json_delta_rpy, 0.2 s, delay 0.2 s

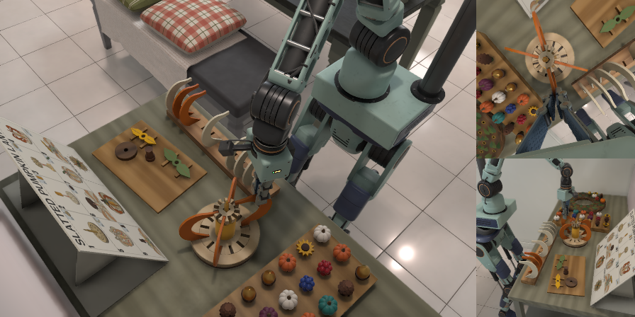R 472 60 153, 0 0 -100, -42 -91 0, 4. Base. Camera 888 368 939, -45 -42 -79, -73 68 6

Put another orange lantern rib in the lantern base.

{"arm": {"position": {"x": 0.0, "y": -0.1, "z": -8.5}, "grip": 0.00}}
